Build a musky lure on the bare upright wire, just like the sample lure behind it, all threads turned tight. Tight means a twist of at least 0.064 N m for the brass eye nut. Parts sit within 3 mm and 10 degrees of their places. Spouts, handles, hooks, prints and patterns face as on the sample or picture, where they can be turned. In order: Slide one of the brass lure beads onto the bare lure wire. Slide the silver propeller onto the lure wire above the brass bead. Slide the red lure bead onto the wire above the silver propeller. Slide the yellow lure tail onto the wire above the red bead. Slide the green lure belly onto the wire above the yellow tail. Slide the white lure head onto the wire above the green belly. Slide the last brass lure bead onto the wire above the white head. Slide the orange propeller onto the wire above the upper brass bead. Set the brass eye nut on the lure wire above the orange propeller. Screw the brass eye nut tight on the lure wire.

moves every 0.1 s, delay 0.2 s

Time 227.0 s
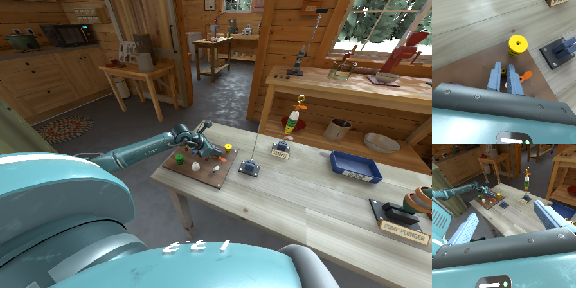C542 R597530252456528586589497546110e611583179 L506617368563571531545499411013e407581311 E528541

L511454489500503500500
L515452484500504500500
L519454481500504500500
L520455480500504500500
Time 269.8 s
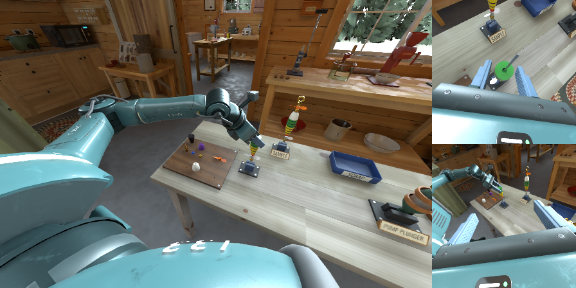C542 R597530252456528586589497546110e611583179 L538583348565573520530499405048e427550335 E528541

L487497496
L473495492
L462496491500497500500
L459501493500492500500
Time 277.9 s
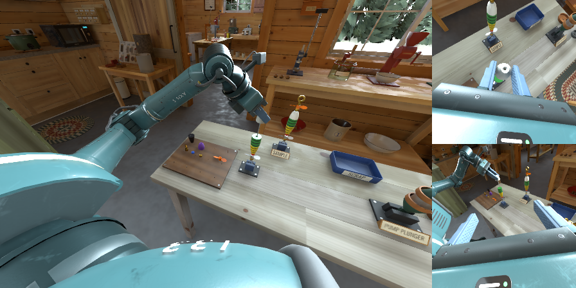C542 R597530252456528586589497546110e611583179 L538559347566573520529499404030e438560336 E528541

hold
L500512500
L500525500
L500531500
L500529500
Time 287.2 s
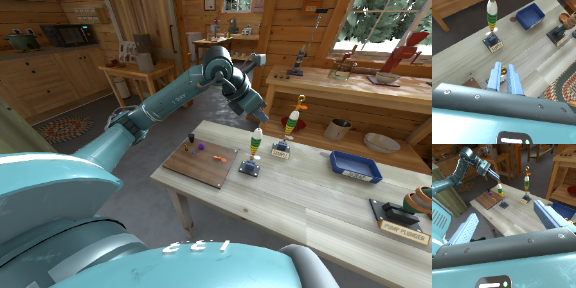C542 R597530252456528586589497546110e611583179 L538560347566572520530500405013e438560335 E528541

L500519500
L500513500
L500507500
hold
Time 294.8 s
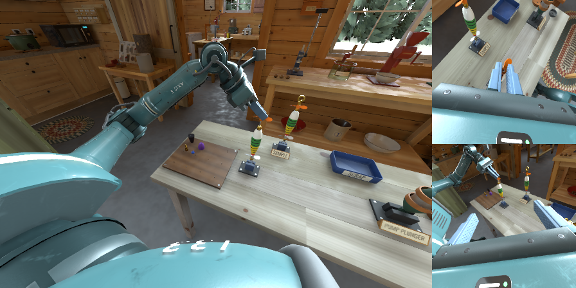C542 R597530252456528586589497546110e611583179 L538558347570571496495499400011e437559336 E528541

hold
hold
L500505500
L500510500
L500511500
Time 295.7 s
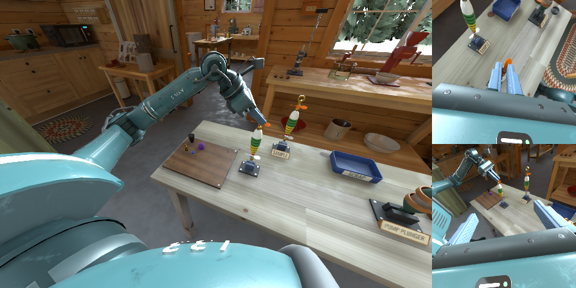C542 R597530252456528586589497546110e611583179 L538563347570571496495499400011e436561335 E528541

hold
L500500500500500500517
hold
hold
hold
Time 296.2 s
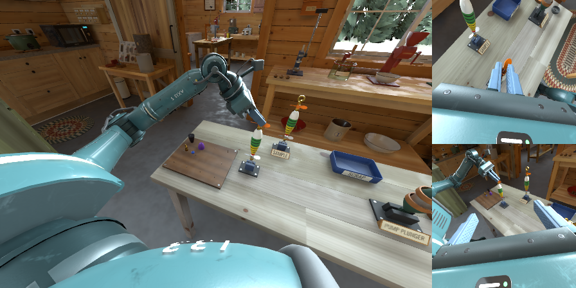C542 R597530252456528586589497546110e611583179 L538563347570572496495499400015e436561335 E528541

hold
hold
L488492500
L476484501
L466486504501503502500
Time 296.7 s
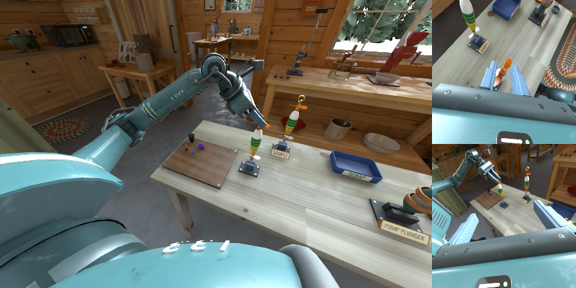C542 R597530252456528586589497546110e611583179 L538563347570572496495499400028e436561335 E528541

L463495506503507505500
L465509509504511508500
L468519511505513510500
L469525513506514510500
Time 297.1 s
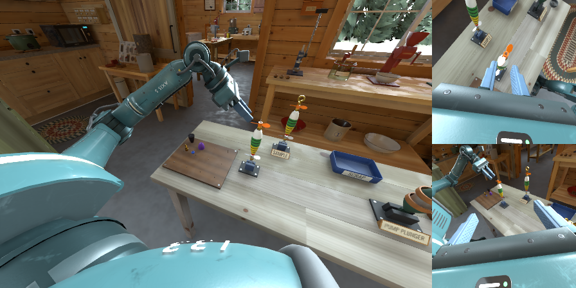C542 R597530252456528586589497546110e611583179 L525559348567574495491501400028e427558333 E528541

L469525513507514510500
L469525513506514511500
L469525512506514511500
L469525513506514510500
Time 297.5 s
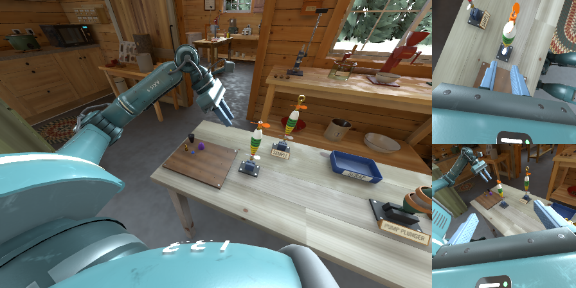C542 R597530252456528586589497546110e611583179 L512568353555583489470507405028e421558331 E528541

L469525513506514510500
L469525513507514511500
L469524513507515511500
L469524514506514510500
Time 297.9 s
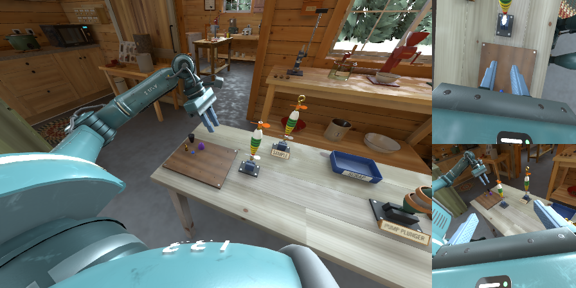C542 R597530252456528586589497546110e611583179 L498579359539591487450509414028e418557329 E528541

L469524514506514510500
L469524514506514511500
L469524514507514511500
L469524514507514510500
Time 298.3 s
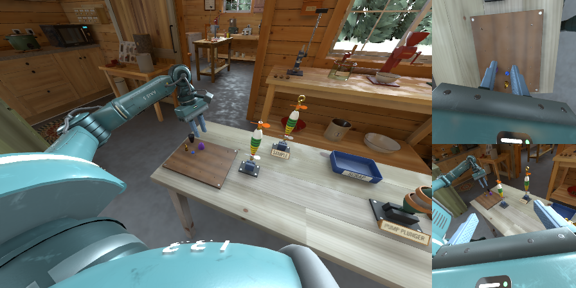C542 R597530252456528586589497546110e611583179 L485589365522597490432508428028e415557328 E528541

L470522514506514510500
L475518512505512509500
L482514509504509506500
L490508505502504503500
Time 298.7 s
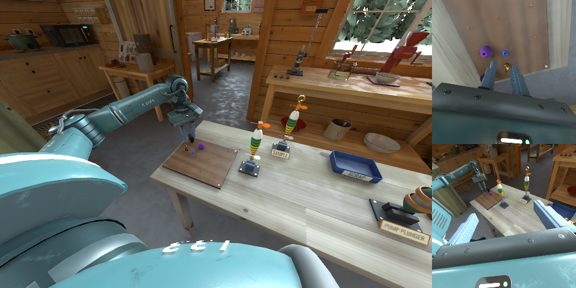C542 R597530252456528586589497546110e611583179 L472599371506600496417503444028e412557326 E528541

hold
hold
hold
hold
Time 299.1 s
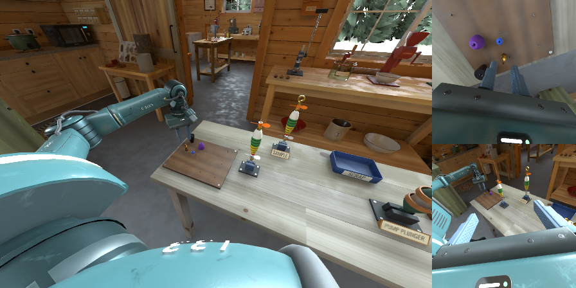C542 R597530252456528586589497546110e611583179 L467603374500600499413500451028e410557325 E528541

L500510500500500500496
L500520500
L500524500
L500521500
L500516499
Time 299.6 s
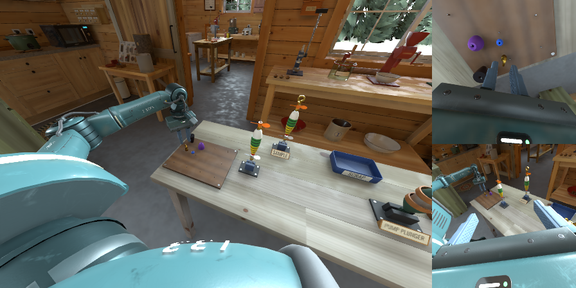C542 R597530252456528586589497546110e611583179 L467607374500600499413500451024e410559325 E528541

L500511500
L500506500
hold
hold
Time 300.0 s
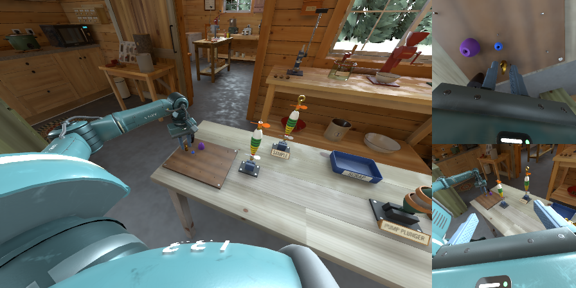C542 R597530252456528586589497546110e611583179 L467614374500600499413500451024e410561324 E528541

hold
L500500500500500500476
hold
hold
hold
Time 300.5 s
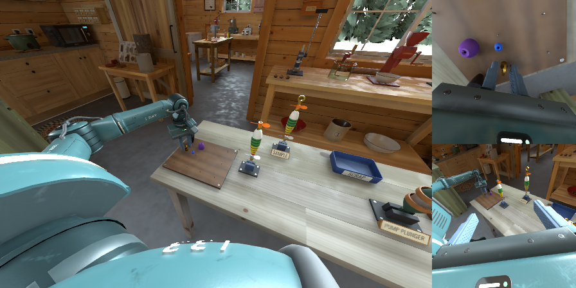C542 R597530252456528586589497546110e611583179 L467615374500600499413500451021e410561324 E528541

hold
hold
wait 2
L501486500500496500500
L503471499500492500500
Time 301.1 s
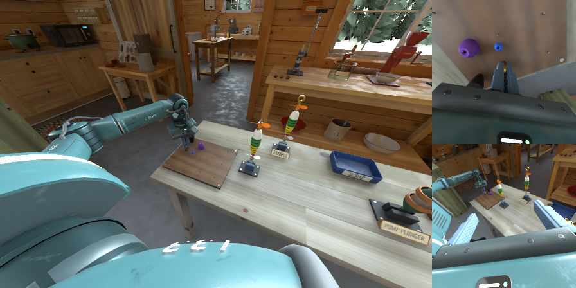C542 R597530252456528586589497546110e611583179 L467615374500600499413500451004e410561324 E528541

L510460496500488500500
L519457493500485500500
L528459490500484500500
L535462487500483500500e522489515
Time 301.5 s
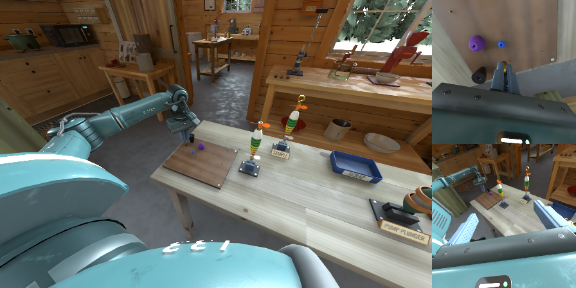C542 R597530252456528586589497546110e611583179 L469605373500600499419500442004e411558325 E528541

L538465486500483500500e523480516
L538465486500484500500e523474515
L537466485499484500500e525471514
L538466486499483500500e525467512
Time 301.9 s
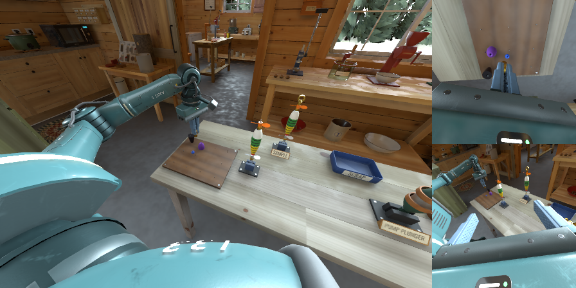C542 R597529252456528586589497546110e611583179 L482588368500600500435500424004e420553331 E528541

Re500500499 L538466486500483500500e526463509
L538465486500483499500e526460506
L538465486500483499500e528460503
L538465486500483500500e532463501
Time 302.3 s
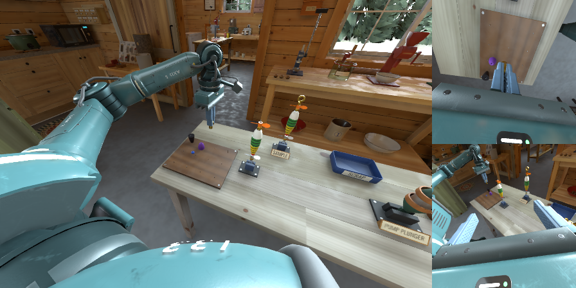C542 R597530252456528586589497546110e611583179 L498573362499600499456499410004e431539336 E528541

L538467486500483500500e534464498
L539469485500483500500e535469496
L542476484500482500500
L544486484500483500500
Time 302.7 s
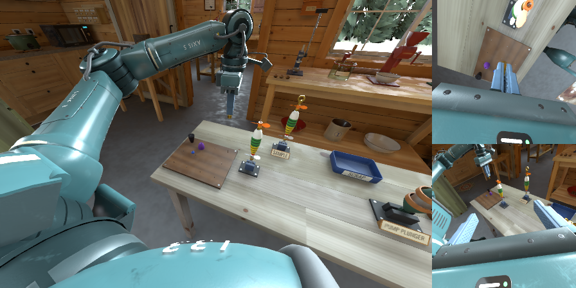C542 R597529252456528586589497546110e611583179 L514558355499600499480499402004e444522337 E528541

L539495486500486500500
L529498489501486499500
L515500494501476499500
L505500498500464500500
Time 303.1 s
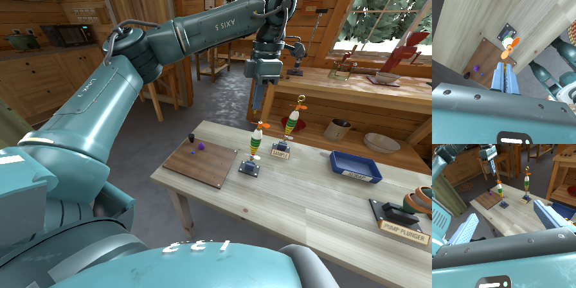C542 R597530252456528586589497546110e611583179 L532551348499600499504499400004e461516335 E528541

L501501500500457500500
L500501501500456500500
L499500500500456500500
L499499500500456500500
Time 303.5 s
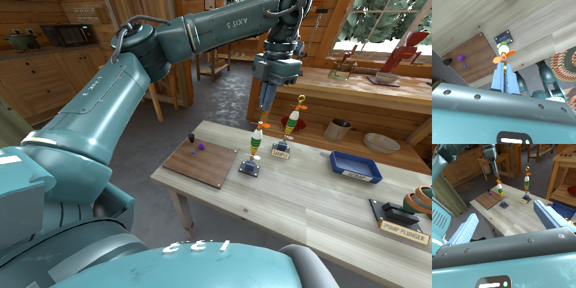C542 R597530252456528586589497546110e611583179 L536551347499600500549500413004e465514334 E528541

L500500500500456500500e498492497
L500500500500456500500
L500500500500456500500
L500500500500456500500
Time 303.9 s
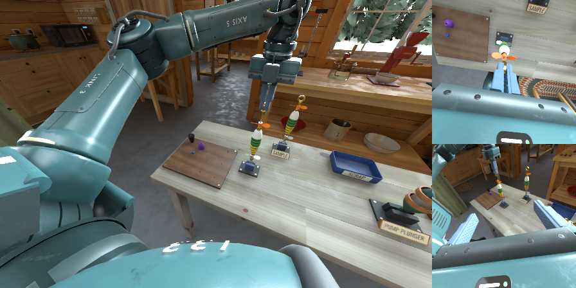C542 R597530252456528586589497546110e611583179 L536551347499600500592501461004e464512333 E528541

L500500500500456500500
L500500500500456500500
L500499500500456500500
L500500500500456500500
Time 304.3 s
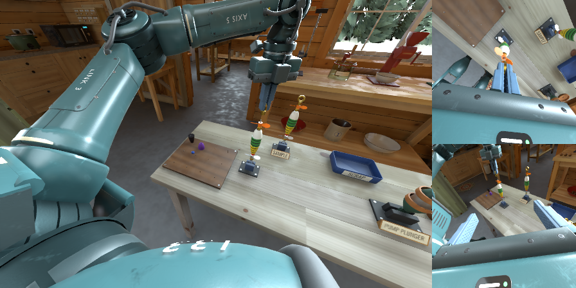C542 R597530252456528586589497546110e611583179 L536552347499600500597501525004e464510332 E528541

L500500500500456500500
L500500500500459500500
L500500500500474500500
L500500500500490500500
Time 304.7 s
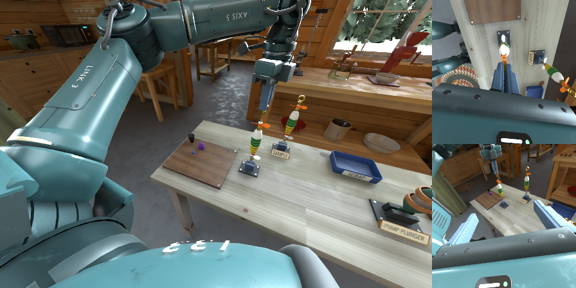C542 R597530252456528586589497546110e611583179 L536552347500600500562501578004e463508331 E528541

hold
hold
L500502500
L500505500
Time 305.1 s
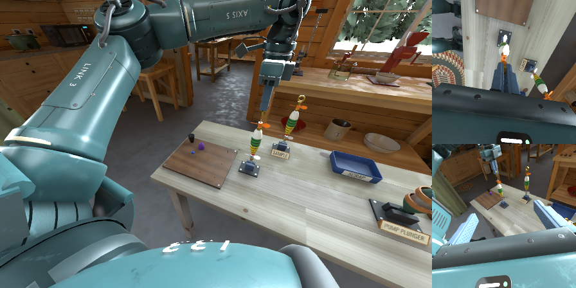C542 R597530252456528586589497546110e611583179 L536551347500600500542500591004e463507331 E528541

L500507500
L500508500
L500507500
L499506501
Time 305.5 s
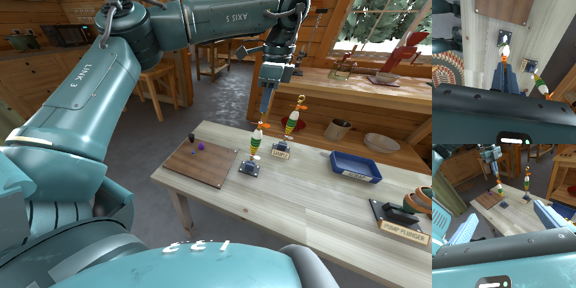C542 R597530252456528586589497546110e611583179 L536553347499600500542500591004e463508331 E528541

L500506500
L500506500
L500505500
L500505500
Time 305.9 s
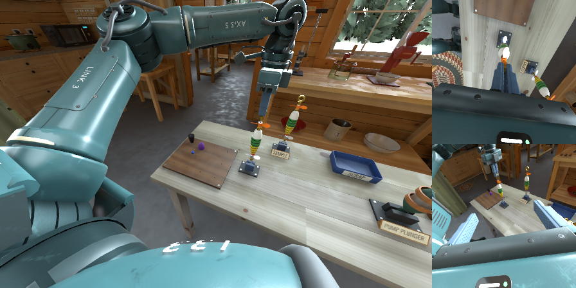C542 R597530252456528586589497546110e611583179 L536556347499600500542500591004e463509332 E528541

hold
hold
hold
L500501499500521500500e500500500
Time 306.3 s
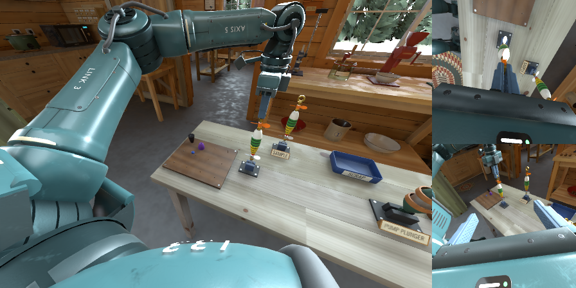C542 R597530252456528586589497546110e611583179 L536558347499600500542500591004e463510332 E528541

L500501500500543500500
L500501500500553500500
L500501499500554500500
L500501499500553500500
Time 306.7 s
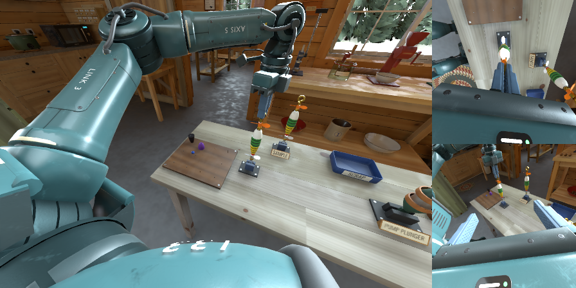C542 R597530252456528586589497546110e611583179 L536558347499600500574501567004e463510332 E528541

L500501499500553500500
L500501499500554500500
L500501499500554500500
L500501499500553500500
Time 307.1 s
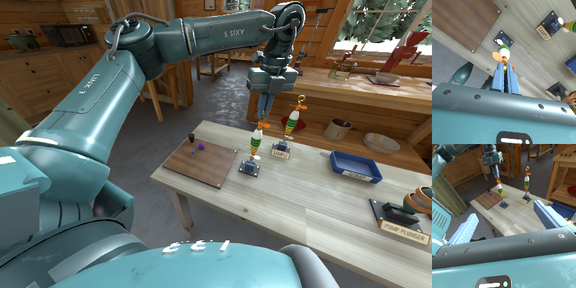C542 R597530252456528586589497546110e611583179 L536558347500600500600500495004e463513333 E528541

L500501499500553500500
L500501499500554500500
L500501500500554500500
L499501500500553500500
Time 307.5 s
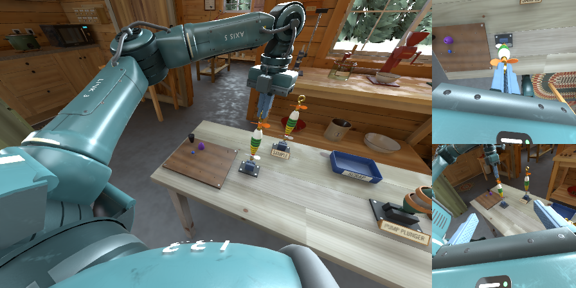C542 R597530252456528586589497546110e611583179 L536558347500600500567500426004e463516335 E528541

L499501500500553500500e500503501
L499501500500553501500
L499501500500550501500
L499501500500532500500
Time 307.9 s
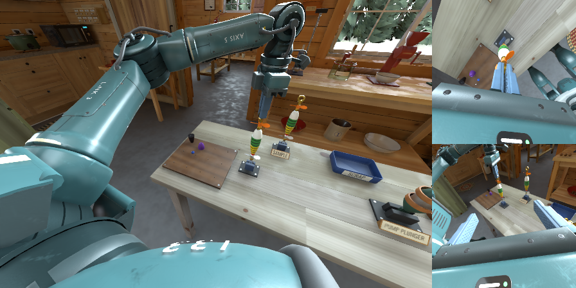C542 R597530252456528586589497546110e611583179 L536558347500600500495500400004e463518335 E528541

hold
hold
hold
L499501500500498501527
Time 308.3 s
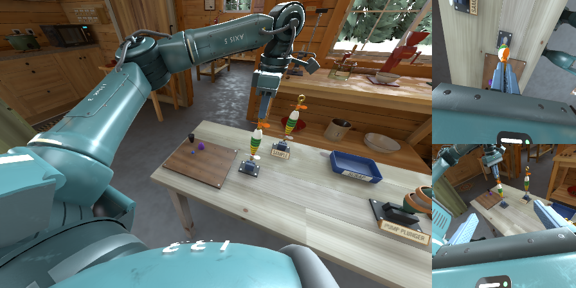C542 R597530252456528586589497546110e611583179 L536558347500600500458500409004e463520335 E528541

L499501500500495501500
L499501500500485500500
L500500500500473500500
L501499500500460500500
L501500500500450500500
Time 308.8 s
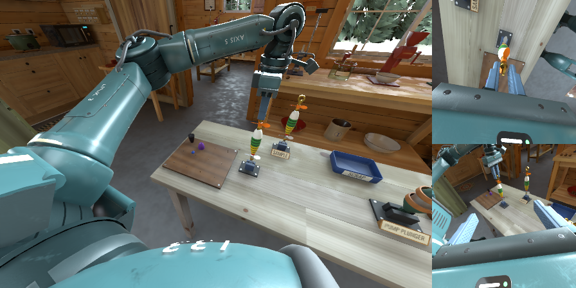C542 R597530252456528586589497546110e611583179 L536558347499600500467500406022e463519335 E528541

L500500500500445500500
L500500500500444500500e498491497
L500499500500444500500
L500500500500444500500
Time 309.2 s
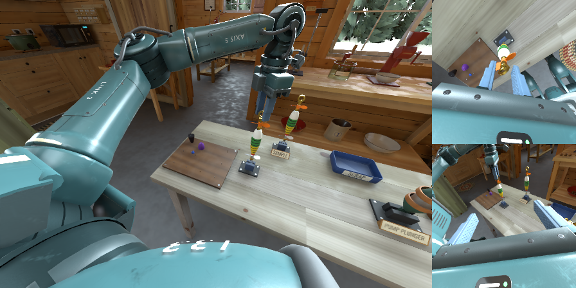C542 R597530252456528586589497546110e611583179 L536558347499600500534500406031e463518335 E528541

L500500500500444500500
L500500500500444500500
L500500500500444500500
L500500500500444500500
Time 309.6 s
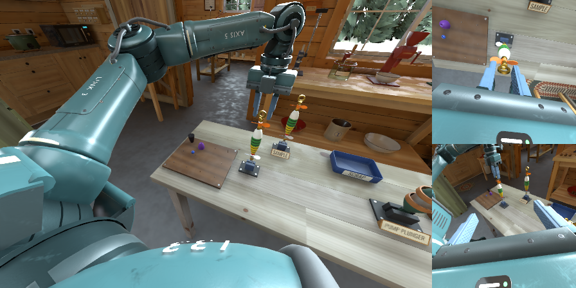C542 R597529252456528586589497546110e611582179 L536558347499600499592500462031e463515334 E528541

L500500500500444500500
L500500500500445500500
L500500500500445501500e501490496
L500500500500448501500
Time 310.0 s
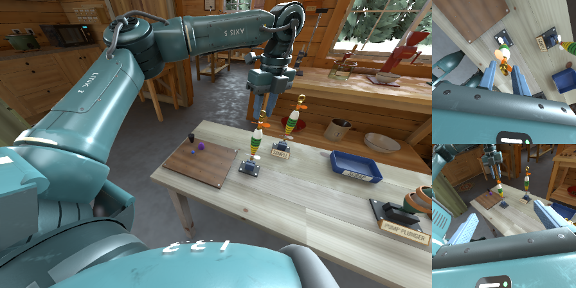C542 R597529252456528586589497546110e611583179 L536558347500600500591500542031e463512333 E528541

L501499500500466500500
L500500500
hold
hold
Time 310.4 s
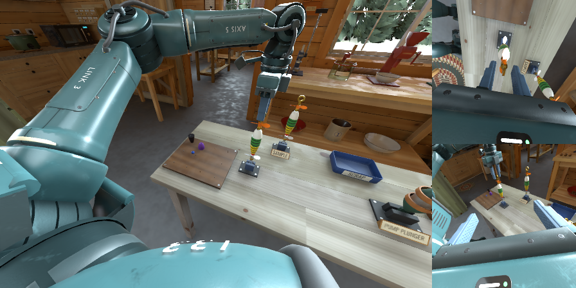C542 R597530252456528586589497546110e611583179 L536558347499600500543501590031e463509332 E528541

L500500500500502500469
L500500500500505500500
L500500500500515500500
L500500500500526500500
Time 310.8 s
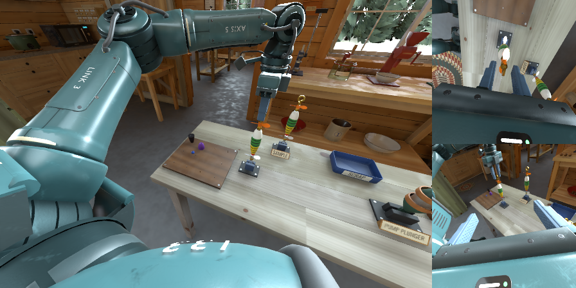C542 R597530252456528586589497546110e611583179 L536558347499600500543501590029e463509332 E528541

L500500500500539500500
L500500500500550500500
L500500500500555500500
L500500500500556500500
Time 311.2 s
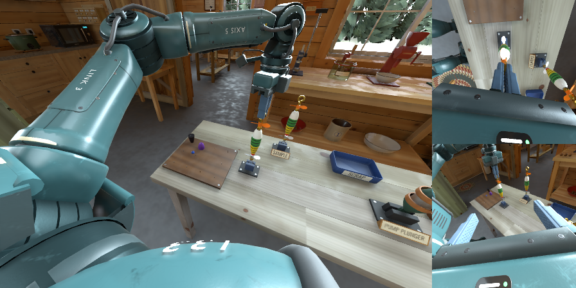C542 R597530252456528586589497546110e611583179 L536558347499600500572501569004e463511333 E528541

L500500500500556500500
L500500500500556500500
L500500500500556500500
L500500500500556500500
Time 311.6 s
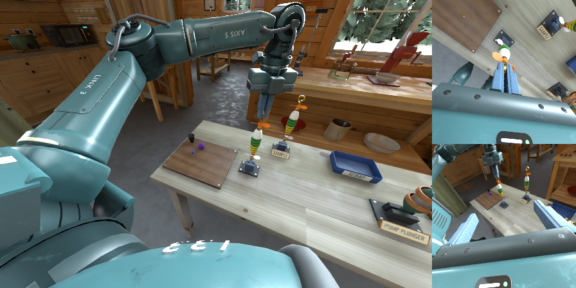C542 R597530252456528586589497546110e611583179 L536558347499600500600501494004e463514334 E528541

L500500500500556500500
L500500500500556500500e500503501
L500500500500556500500
L500500500500556500500
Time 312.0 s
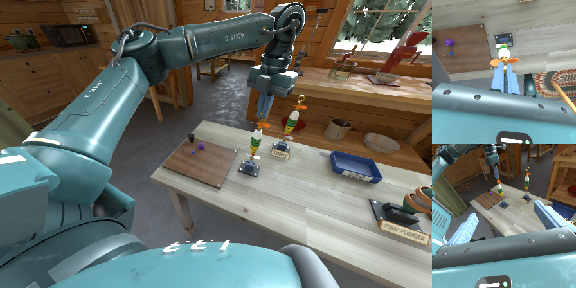C542 R597530252456528586589497546110e611583179 L536558347499600500563501423004e463517335 E528541

L500500500500556500500
L500500500500552500500
L500500500500533500500
hold
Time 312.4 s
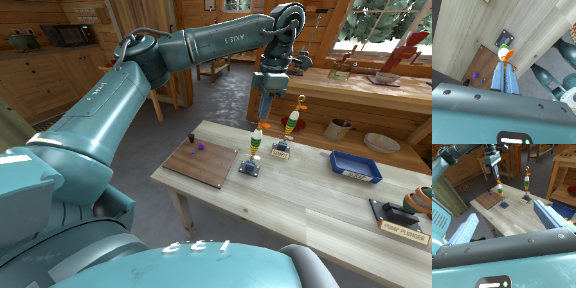C542 R597530252456528586589497546110e611583179 L536558347499600500486500401004e463519335 E528541

L500500500500502500500
hold
hold
L500500500500498500527
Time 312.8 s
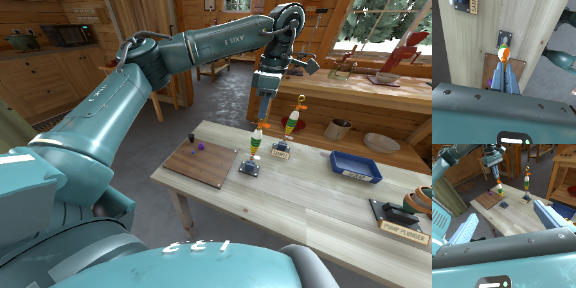C542 R597530252456528586589497546110e611583179 L536558347500600500458500409004e464520336 E528541

L500500500500495500500
L500500500500485500500
L500500500500474500500
L500500500500461500500
L500500500500450500500e499493498
